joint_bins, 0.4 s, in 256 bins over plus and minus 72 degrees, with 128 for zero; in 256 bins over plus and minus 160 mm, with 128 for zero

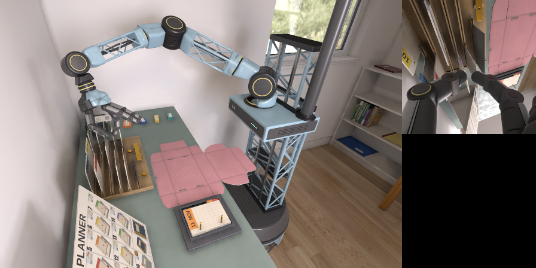R joints 36 65 69 74 -37 84 -142, 799 37 221, -25 29 -92, -94 16 30, 7, tips 0 -16 176, 30 125 157, 0 14 178, -30 124 157. Torso joints 507. Base. Camera 728 865 717, -31 -78 -55, -94 35 3

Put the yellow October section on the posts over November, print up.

124 129 124 114 111 131 104 11 128 128 128 128 128 128 128 128 128 128 128 128 127 128 128 128
